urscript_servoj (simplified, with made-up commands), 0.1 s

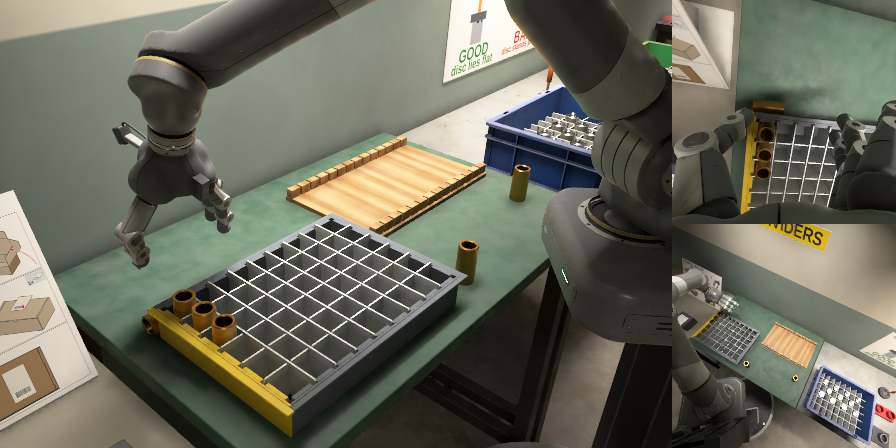R joints -22 39 -20 84 -18 58 116, 726 33 1000, 19 -22 -96, -54 -84 9, 117, tips 0 -54 176, 30 124 158, 0 86 179, -30 83 180. Torso joints 767. Base. Camera 433 822 1501, 5 -86 -51, -100 -7 2
servoj([-0.3879, 0.6754, -0.3448, 1.4718, -0.3160, 1.0051, 2.0213])
rq_move(59)
set_thumb([0.000, -0.054, 0.176])
set_index([0.030, 0.124, 0.158])
set_middle([0.000, 0.086, 0.179])
set_ring([-0.030, 0.083, 0.180])
set_torso([0.767])
set_base([0.000, 0.000, 0.0000])

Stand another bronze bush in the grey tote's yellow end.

servoj([-0.2872, 0.7403, -0.2686, 1.3646, -0.2691, 1.1133, 1.8531])
rq_move(38)
set_thumb([0.000, -0.055, 0.176])
set_middle([0.000, 0.100, 0.173])
set_ring([-0.030, 0.079, 0.181])
set_base([0.000, 0.000, 0.0001])
